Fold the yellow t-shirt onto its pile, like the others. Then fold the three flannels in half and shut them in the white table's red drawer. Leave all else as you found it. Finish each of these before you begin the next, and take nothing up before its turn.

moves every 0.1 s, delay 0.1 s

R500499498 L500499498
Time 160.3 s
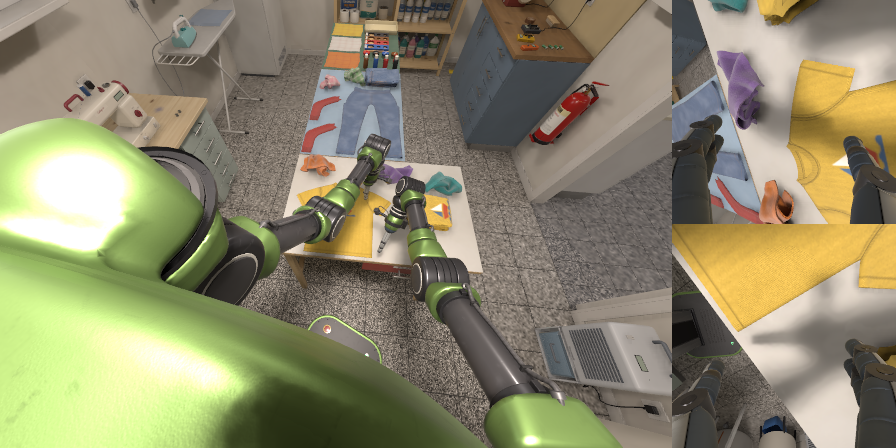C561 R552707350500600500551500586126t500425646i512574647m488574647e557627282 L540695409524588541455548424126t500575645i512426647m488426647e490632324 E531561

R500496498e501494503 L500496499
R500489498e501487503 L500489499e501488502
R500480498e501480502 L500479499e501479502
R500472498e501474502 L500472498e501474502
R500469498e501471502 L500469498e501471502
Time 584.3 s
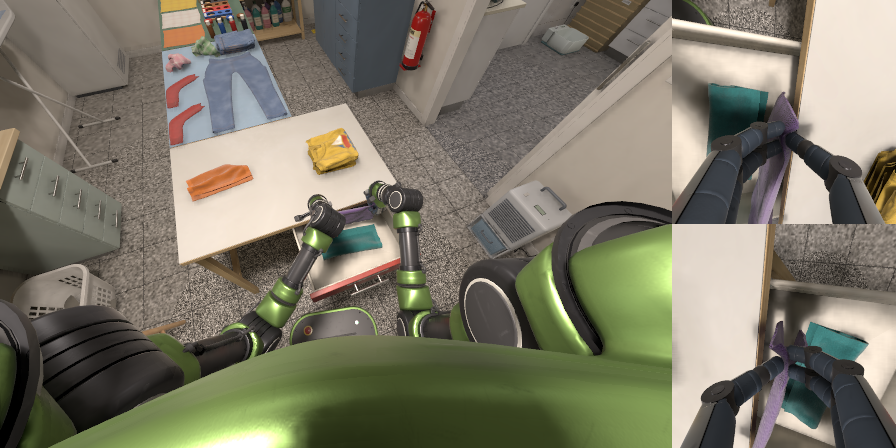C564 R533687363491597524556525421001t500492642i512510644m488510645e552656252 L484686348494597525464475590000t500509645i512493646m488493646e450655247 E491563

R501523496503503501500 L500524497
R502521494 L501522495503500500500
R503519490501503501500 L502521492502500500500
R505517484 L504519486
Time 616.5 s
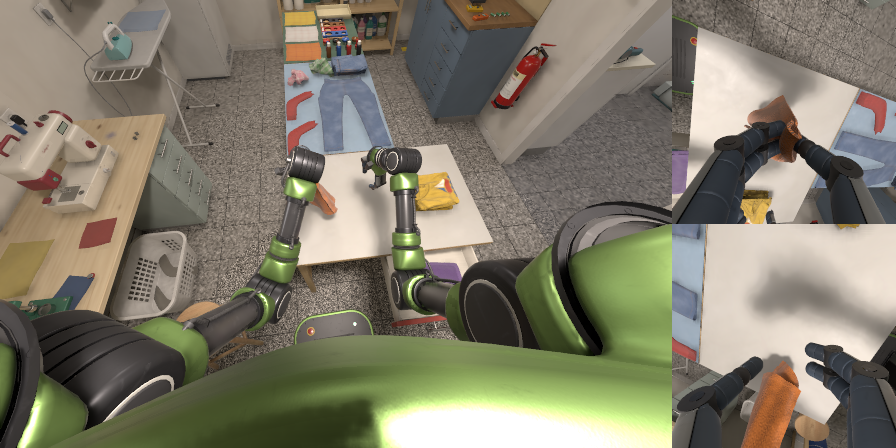C564 R531669383490597522551524417045t500468645i512531647m488531647e550653277 L474655370496597524468476591000t500511646i512493647m488494647e456649270 E491563

hold
hold
hold
hold
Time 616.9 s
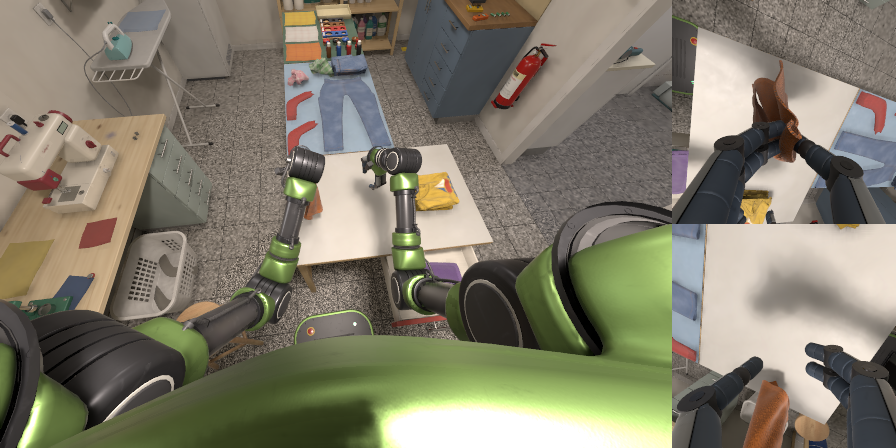C564 R531669383490597522551524417045t500468645i512531647m488531647e551653277 L474655370496597524468476591000t500511646i512493647m488494647e456649270 E491563

hold
hold
hold
hold
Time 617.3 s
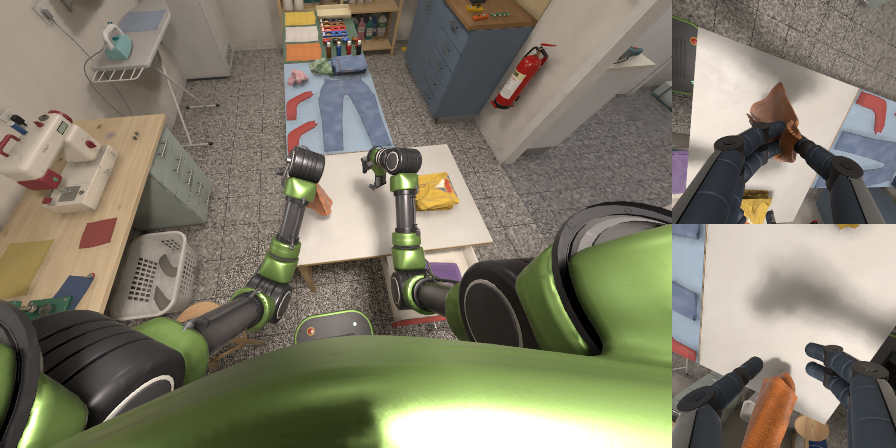C564 R531669383490597522551524417045t500468645i512531647m488531647e551653277 L474655370496597524468476591000t500511646i512493647m488494647e456649270 E491563

hold
hold
hold
hold
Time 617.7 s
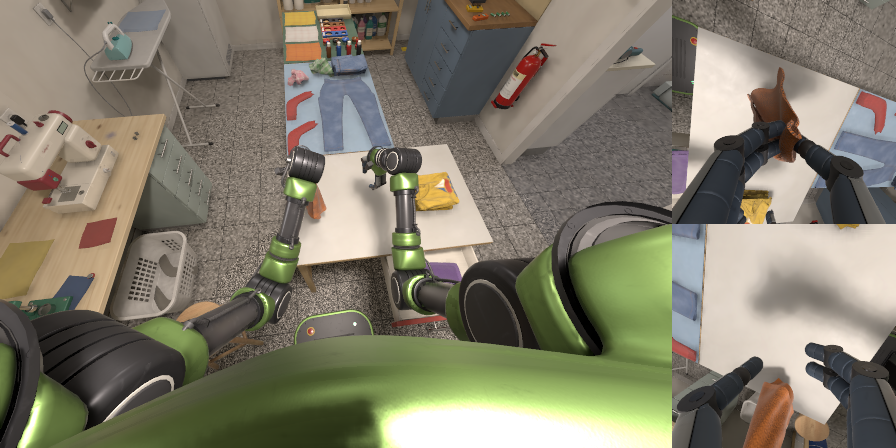C564 R531669383490597522551524417045t500468645i512531647m488531647e551653277 L474655370496597524468476591000t500511646i512493647m488494647e456649270 E491563

hold
hold
hold
hold
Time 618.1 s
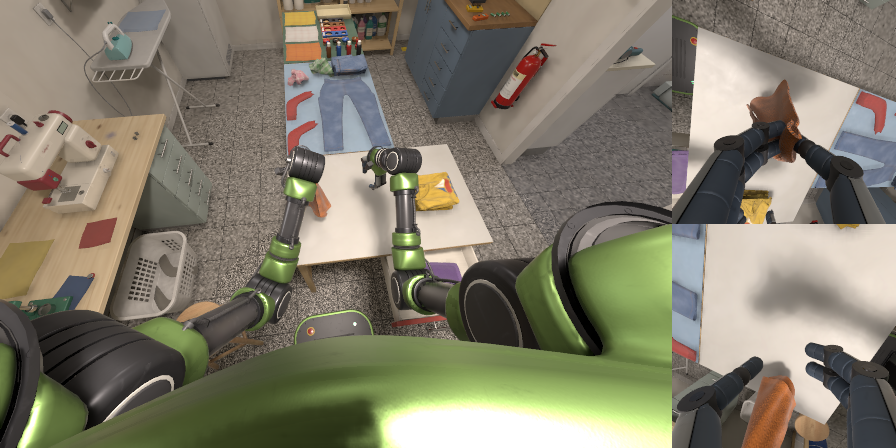C564 R531669383490597522551524417045t500468645i512531647m488531647e551653277 L474655370496597524468476591000t500511646i512493647m488494647e456649270 E491563

hold
hold
hold
hold
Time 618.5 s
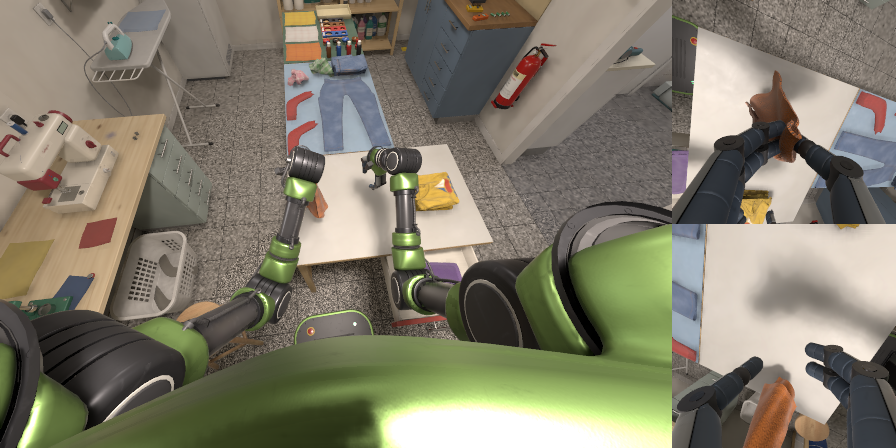C564 R531669383490597522551524417045t500468645i512531647m488531647e551653277 L474655370496597524468476591000t500511646i512493647m488494647e456649270 E491563

hold
hold
hold
hold
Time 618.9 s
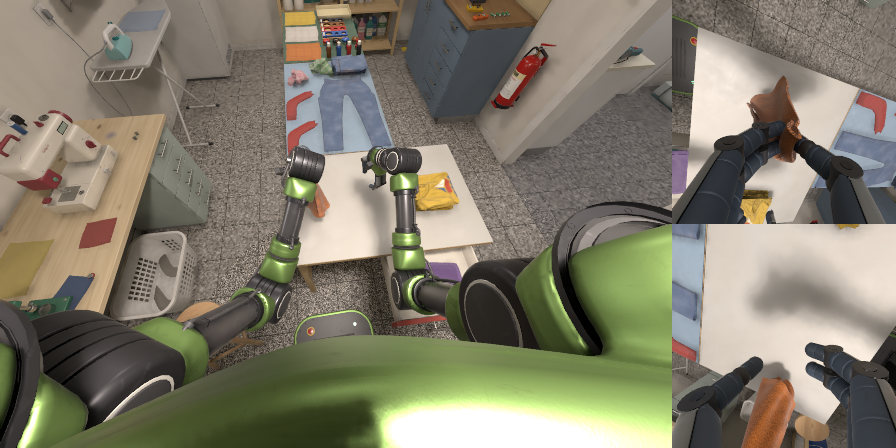C564 R531669383490597522551524417045t500468645i512531647m488531647e551653277 L474655370496597524468476591000t500511646i512493647m488494647e456649270 E491563

hold
hold
hold
hold
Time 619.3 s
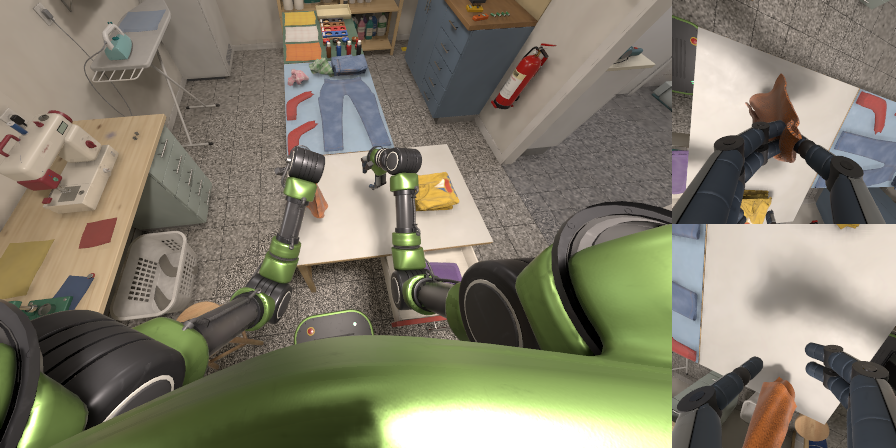C564 R531669383490597522551524417045t500468645i512531647m488531647e551653277 L474655370496597524468476591000t500511646i512493647m488494647e456649270 E491563

hold
hold
hold
hold
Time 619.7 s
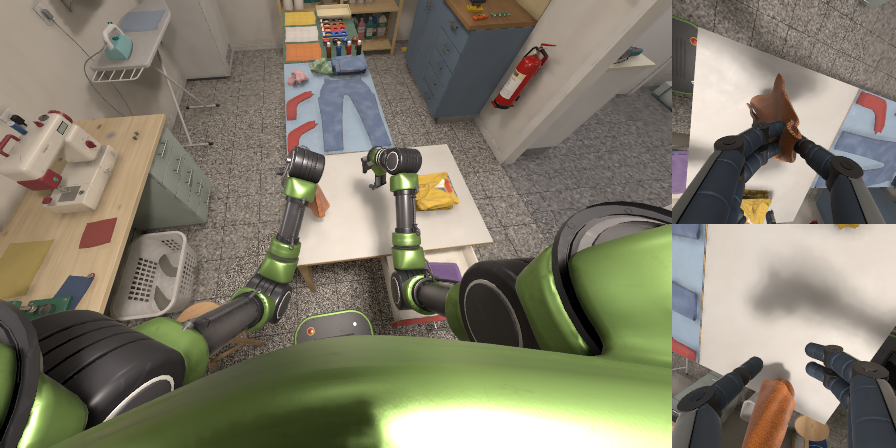C564 R531669383490597522551524417045t500468645i512531647m488531647e551653277 L474655370496597524468476591000t500511646i512493647m488494647e456649270 E491563

hold
hold
hold
hold
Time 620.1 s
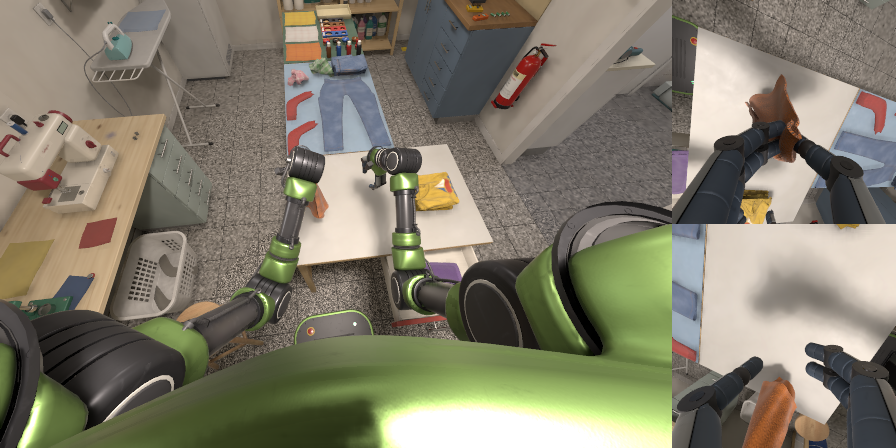C564 R531669383490597522551524417045t500468645i512531647m488531647e551653277 L474655370496597524468476591000t500511646i512493647m488494647e456649270 E491563

hold
hold
hold
hold
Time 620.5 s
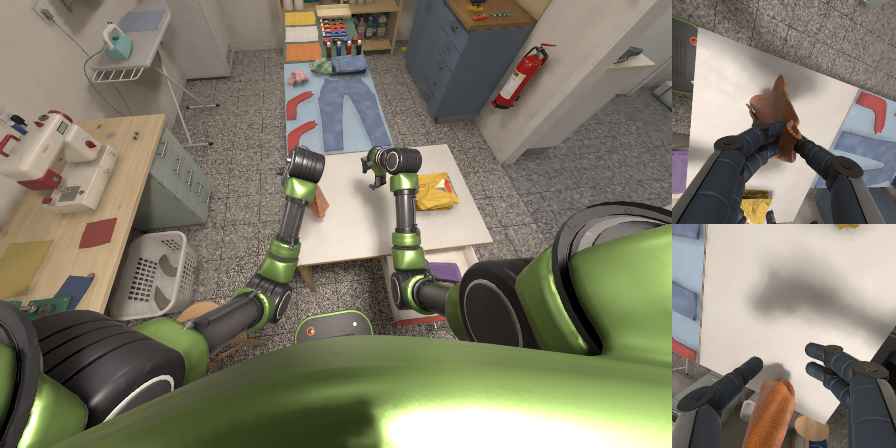C564 R531669383490597522551524417045t500468645i512531647m488531647e551653277 L474655370496597524468476591000t500511646i512493647m488494647e456649270 E491563

hold
hold
R505499498t500502500i500498500m500498500 L506498504
R511499497t500503500 L512498510
